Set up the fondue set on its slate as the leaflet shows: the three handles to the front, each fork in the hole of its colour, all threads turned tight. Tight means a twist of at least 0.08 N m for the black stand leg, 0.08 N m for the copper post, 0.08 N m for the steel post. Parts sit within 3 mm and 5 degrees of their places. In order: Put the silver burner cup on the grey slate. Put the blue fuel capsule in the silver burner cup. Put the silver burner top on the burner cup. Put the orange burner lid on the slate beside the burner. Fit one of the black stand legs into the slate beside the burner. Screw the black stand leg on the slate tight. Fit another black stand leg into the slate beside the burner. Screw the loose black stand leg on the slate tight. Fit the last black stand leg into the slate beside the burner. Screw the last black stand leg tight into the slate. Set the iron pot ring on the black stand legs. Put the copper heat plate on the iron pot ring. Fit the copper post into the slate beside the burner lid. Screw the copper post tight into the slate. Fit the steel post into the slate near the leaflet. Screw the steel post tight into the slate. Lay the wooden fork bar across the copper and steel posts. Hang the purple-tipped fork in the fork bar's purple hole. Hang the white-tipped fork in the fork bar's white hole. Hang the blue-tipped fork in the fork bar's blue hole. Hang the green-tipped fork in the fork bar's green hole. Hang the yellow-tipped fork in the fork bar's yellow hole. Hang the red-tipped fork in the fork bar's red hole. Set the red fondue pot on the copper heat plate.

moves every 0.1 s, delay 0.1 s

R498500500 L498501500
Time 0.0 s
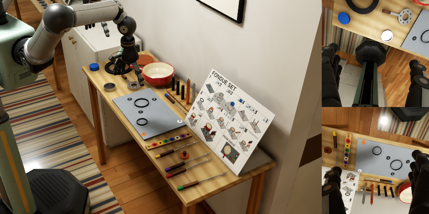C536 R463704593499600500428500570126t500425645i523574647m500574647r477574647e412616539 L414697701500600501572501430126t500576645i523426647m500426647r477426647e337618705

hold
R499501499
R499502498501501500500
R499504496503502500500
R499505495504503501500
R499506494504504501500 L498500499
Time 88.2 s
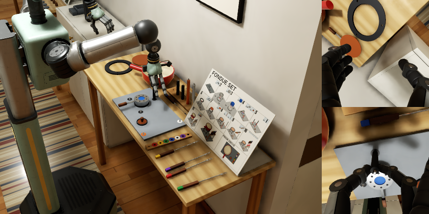C536 R486756654499600500531500405010t500485644i523595636m500512645r477598633e481651588 L409729769533594491415533541088t500554645i523448647m500448647r477448647e314668759

R500500498500556500500i500494504r500493505
R500500498500558500500r500493505e503510498
R499500498500558500500t500516493i500495503m500479490
R499501498500557500500t500515493i500495503r500495503e501505500
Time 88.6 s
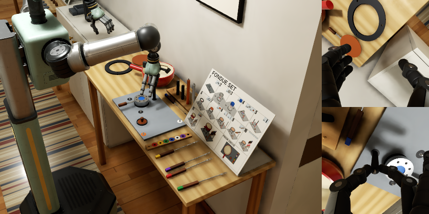C536 R486756655499600500449500414010t500485644i523589640m500512645r477590639e483656586 L409729769533594491415533541088t500554645i523448647m500448647r477448647e314668759

R499500498500557501500t500515494m500480491e499498503
R499500498499557501500i500496502
R499501498499556500500t500514494m500481491r500497502e499497503
R499501497500558500500r500497502e499497502
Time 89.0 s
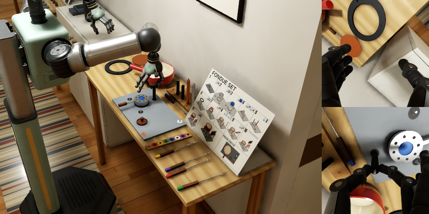C536 R486756655499600500402499482010t500485645i523584643m500512645r477586642e484658586 L409729769533594491415533541088t500554645i523448647m500448647r477448647e314668759

R499501497500558500500t500513494i500497501m500482492e500499500
R499501497500556501500m500483492r500499500e500500501
R499501498500556501500t500513495i500497501r500501499e500501501
R499501498500556500500i500497501r500501499e499497502
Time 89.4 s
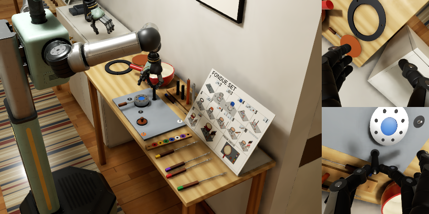C536 R487756655499600500422499563010t500485644i523580644m500513646r477583643e484658586 L409729769533594491415533541088t500554645i523448647m500448647r477448647e314668759

R498501498500558500500r500498501
R498501498500558501500m500482492e499498503
R498501498500558501500e499497502
R498501498499557500500e499498504
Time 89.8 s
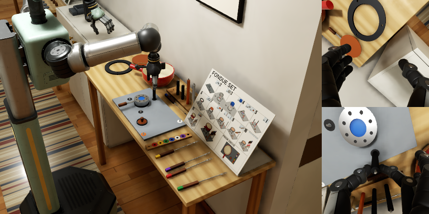C536 R487756655499600500497500600010t500485644i523578645m500513646r477582644e484658586 L409729769533594491415533541088t500554645i523448647m500448647r477448647e314668759

R498501499500557500500e499498503
R499501499500554501500
R499501499500544501500e501504500
R499501499500531500500t500512495m500483493r500499500
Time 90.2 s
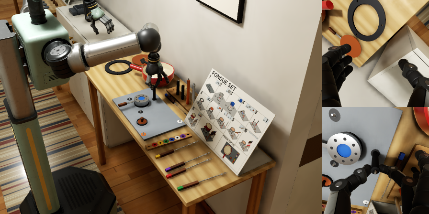C536 R487756654499600499571501570010t500485644i523578645m500513646r477581644e484658586 L409729769533594491415533541088t500554645i523448647m500448647r477448647e314668759

R499501499500516500500
R499501499501505500500t500510496m500486494r500498500
Rt500508497m500488496r500497501
R499501499500500500500t500504498m500494498
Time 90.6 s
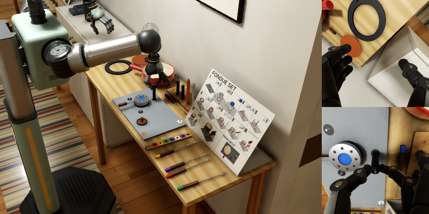C536 R487756654499600500584501554010t500485644i523578645m500513646r477580644e484659585 L409729769533594491415533541088t500554645i523448647m500448647r477448647e314668759

Rt500503499m500495499r500499500
R499500499t500501499m500498499r500501500
R499500499500498500500t500501500m500499500
R499500499500489500500t500499500m500500499
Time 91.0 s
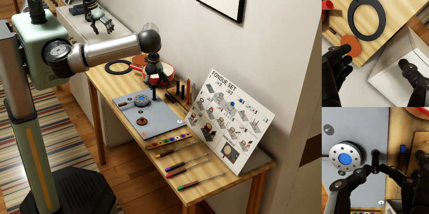C536 R487756654499600500584501554012t500484645i523578645m500514646r477578645e484659586 L409729769533594491415533541088t500554645i523448647m500448647r477448647e314668759

R499500499500477500500
R499500499500462500500t500499500m500501500
R499500499501451500500t500498500m500502500e497489504
R499501499501446500500
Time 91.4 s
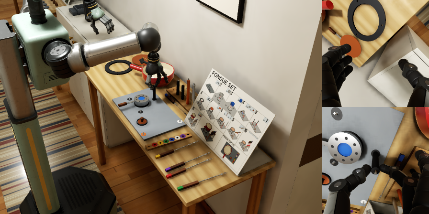C536 R486756655499600499553501585015t500483645i523578645m500515646r477579645e484658586 L409729769533594491415533541088t500554645i523448647m500448647r477448647e314668759

R499501499500446500500e496486505
R499501499500445500500i500506497r500505497
R500500499500445499500t500499500i500513493m500501500r500513492
R500500498501444500500t500499500i500514492r500516490e495487505
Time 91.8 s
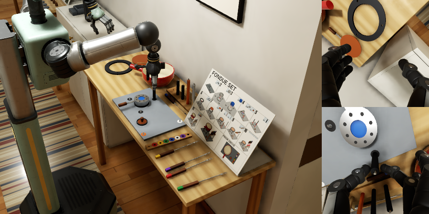C536 R486756655499600499485500599018t500481645i523579645m500517646r477580644e482653588 L409729769533594491415533541088t500554645i523448647m500448647r477448647e314668759

R499500498501444500500i500513492r500513491
R499500498500446499500t500499500i500511492r500510493
R499501498500445500500i500509494m500501501r500507495e497494504
R500501499500445500500i500507495r500506495
